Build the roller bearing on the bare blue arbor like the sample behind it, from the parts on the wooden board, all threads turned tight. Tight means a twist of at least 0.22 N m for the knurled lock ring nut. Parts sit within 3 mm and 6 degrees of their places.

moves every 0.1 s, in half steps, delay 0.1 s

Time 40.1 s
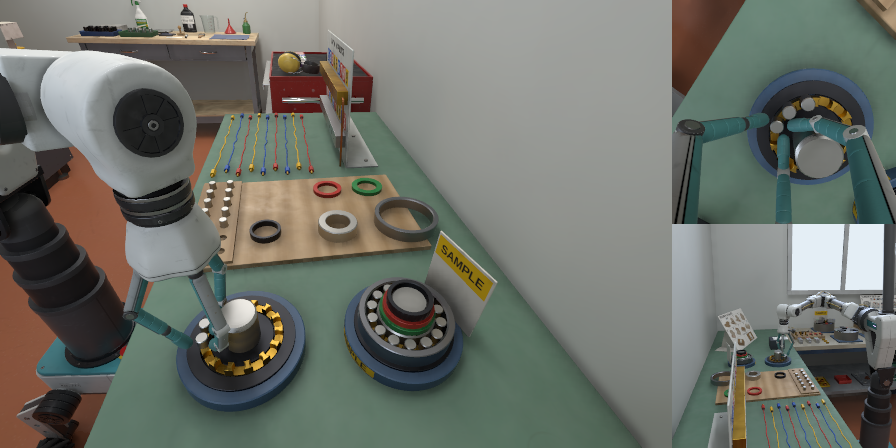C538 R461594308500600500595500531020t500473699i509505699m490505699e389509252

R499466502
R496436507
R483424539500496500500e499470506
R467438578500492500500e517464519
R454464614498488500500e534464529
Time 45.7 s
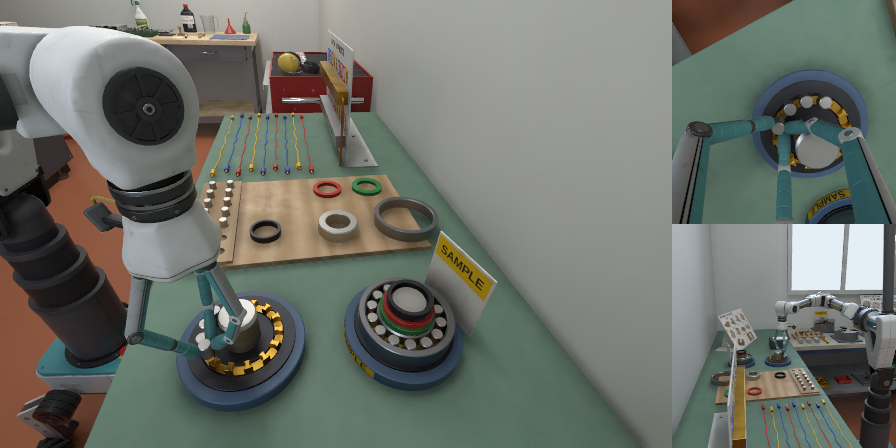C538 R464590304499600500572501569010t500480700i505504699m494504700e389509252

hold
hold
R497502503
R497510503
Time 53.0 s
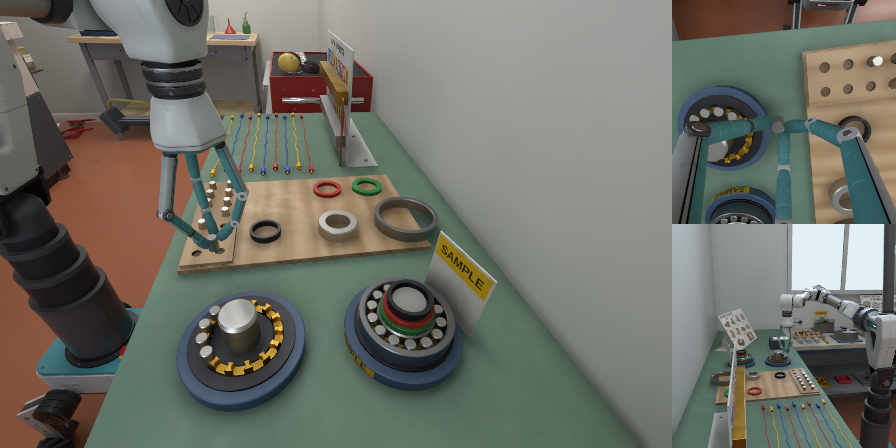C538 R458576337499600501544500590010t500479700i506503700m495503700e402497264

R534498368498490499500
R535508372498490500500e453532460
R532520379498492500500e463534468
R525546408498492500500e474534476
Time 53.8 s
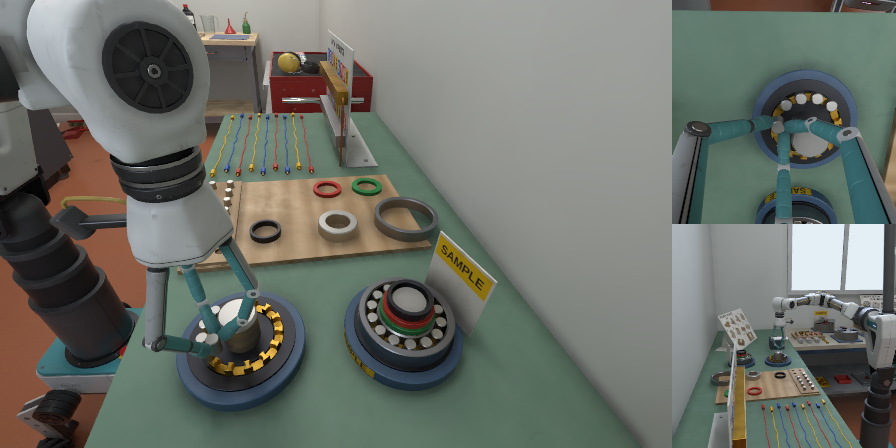C538 R468585302499600500535500594010t500479700i506503700m495503700e390508253

R497514503e500508498
hold
hold
R499498502
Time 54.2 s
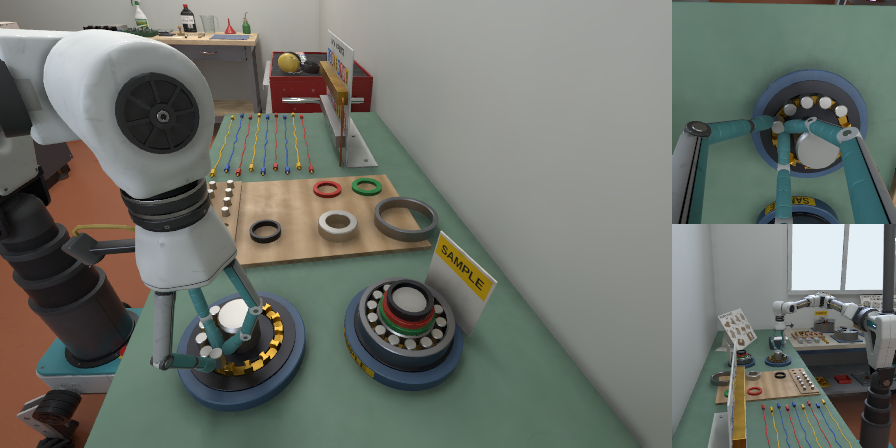C538 R468590302500600500535500594010t500479700i506503700m495503700e390509253

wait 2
R499498502
R499502502
R499508502
R499514502
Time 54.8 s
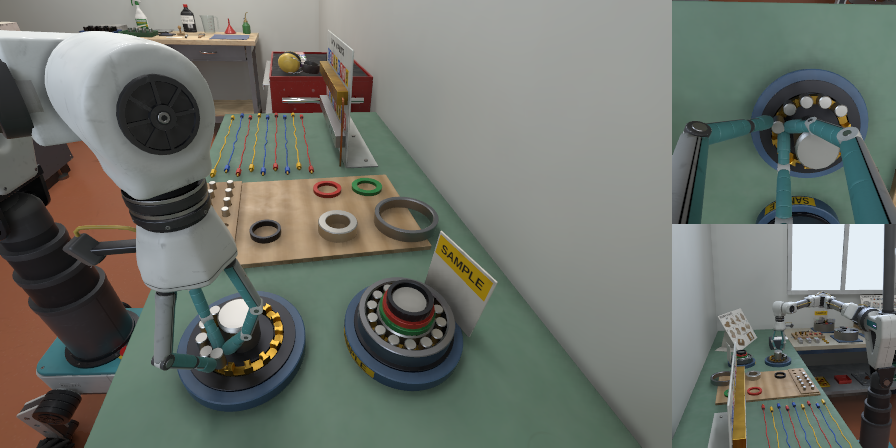C538 R468590302500600500535500594010t500479700i506503700m495503700e390510253

R499518502
R499516502
hold
hold
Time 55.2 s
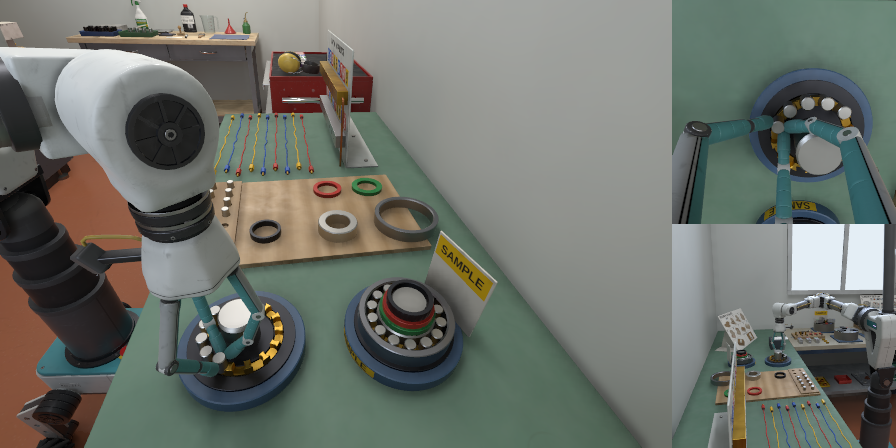C538 R468593302500600500535500594010t500479700i506503700m495503700e391511253

hold
Rt500493500i503502500m495503500
Ri505503500m495503499
Rt500494499i506504500
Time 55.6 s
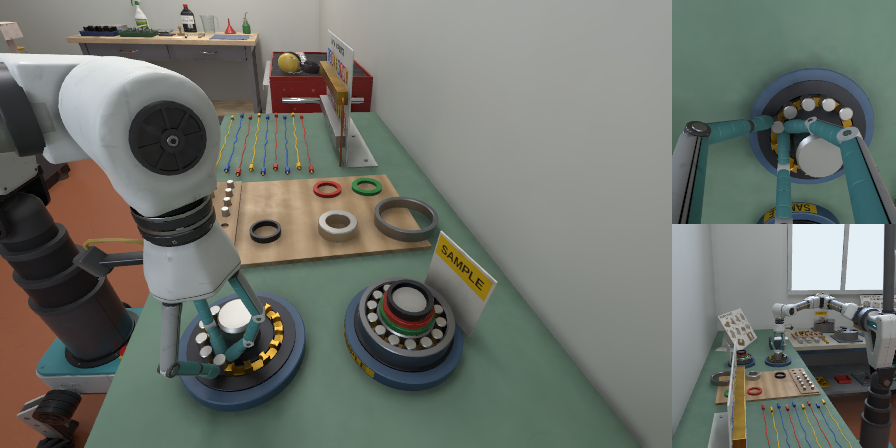C538 R468594302500600500535500594011t500478699i506503700m494503700e391511253

Rt500496500i503502500m497502500
Rt500499500i499500500m500500501
Rt500501501
Rt500502500
hold
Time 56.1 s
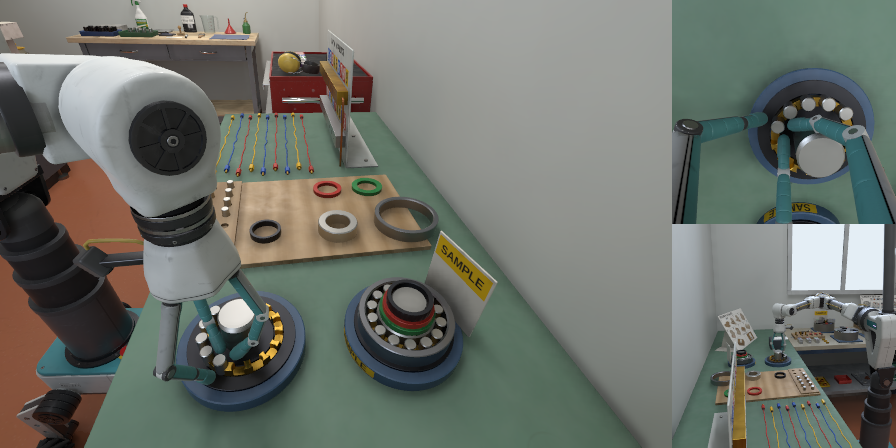C538 R468594302500600500535500594021t500472700i510505700m490505700e391511253

hold
R499466502
R495434505
R489408521500498500500e497470505
R478410544500496500500
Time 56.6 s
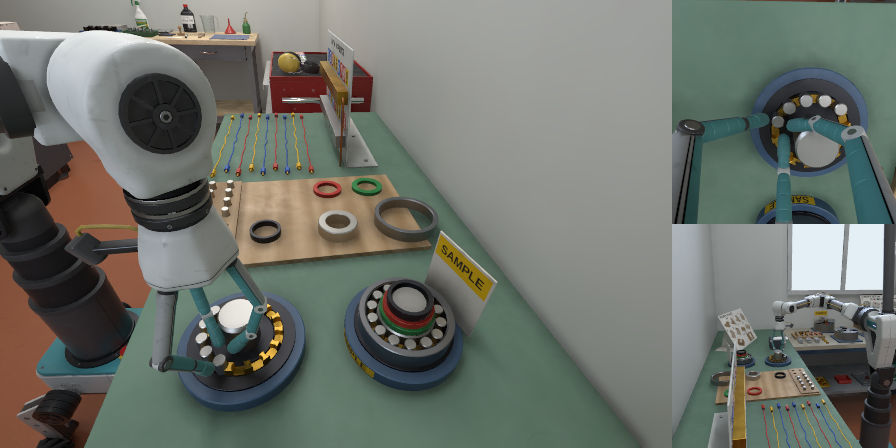C538 R468588302500600500535500594020t500473699i509505700m490505700e390510253

R465434578500494500500
R453462604498492500500
R445486620498490500500e528478522
R442496625500490500500e534474529
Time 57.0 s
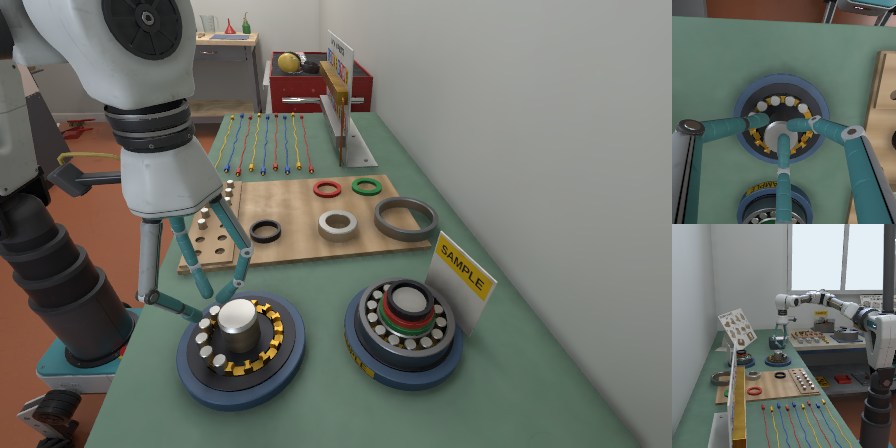C538 R463578314500600500532500595020t500473699i509505700m490505700e392505255

R442498627500490502500
R442498627500490502500
R443498629502490501500
R442498627502490500500e550472552
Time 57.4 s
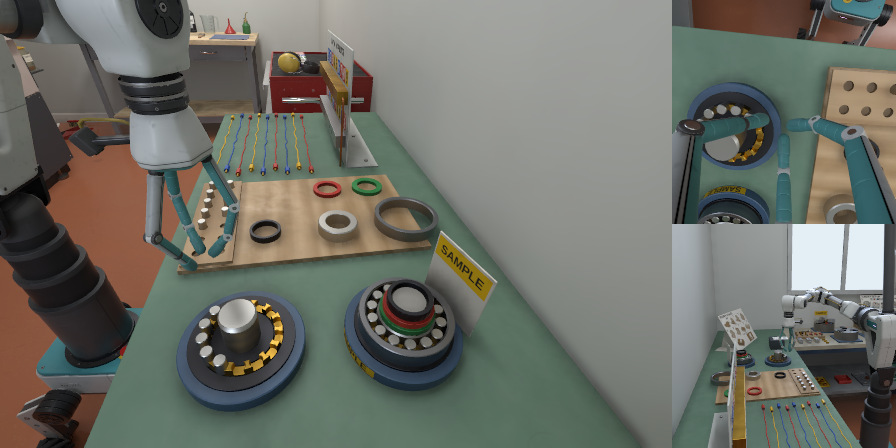C538 R454578335500600499526501597020t500473699i509505700m490505700e399500261

R440498628502490500500e551468558
R440498626500490500500e555468567
R440498628500490502500e557468575
R444504625500490502500
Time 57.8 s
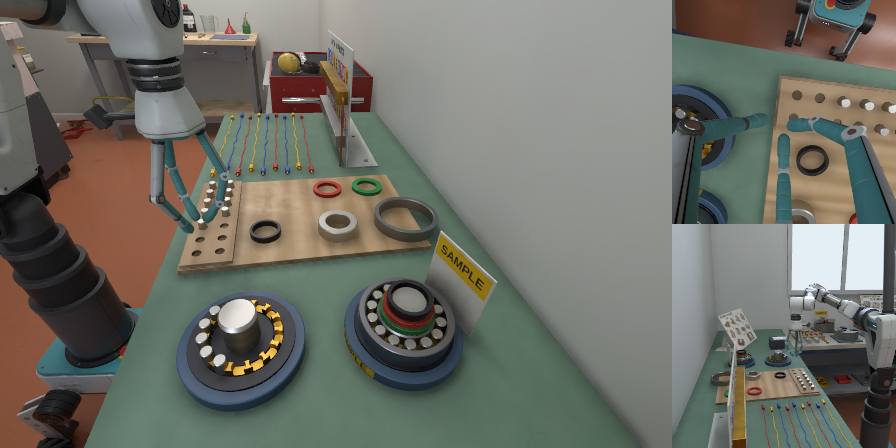C538 R444578355500600499521501598020t500473699i509505700m490505700e408494271

R448526616502490501500
R453552602502492500500
R466578572502492500500
R478588544e540540536
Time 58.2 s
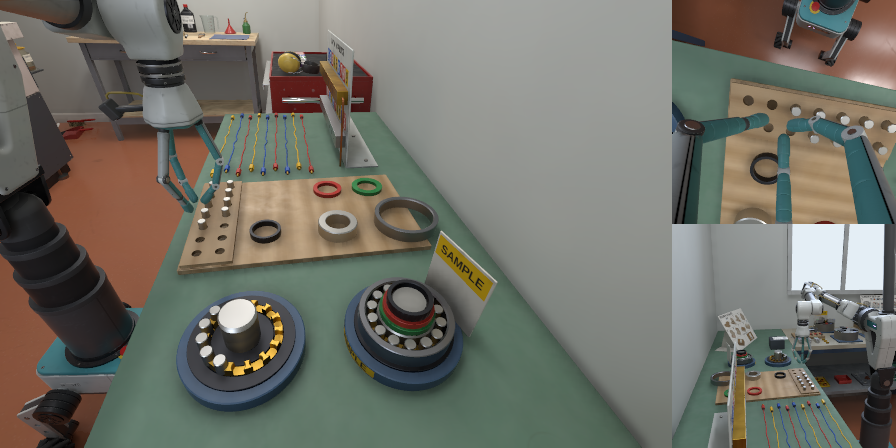C538 R436583374500600499515501599020t500473699i509505700m490505700e418491285

R488580519e525538517
R494562508502498500500
R497536503
hold
